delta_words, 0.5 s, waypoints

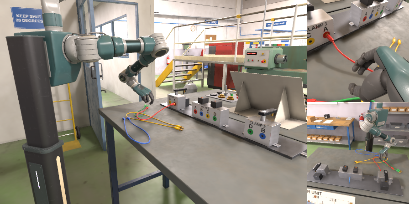R -40 329 1243, 20 92 34, 84 2 -54, 25, tips 15 27 124, 24 67 125, 6 67 125, -10 40 66, -21 39 59. Base. Camera 415, -1 26 97, 100 2 0

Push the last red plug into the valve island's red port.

R right 3 up 1 away 19 tipaway 1 ccw 5 tipright 1 open 1t500499501i500500500m500500501r500500501l500500501 B500500500
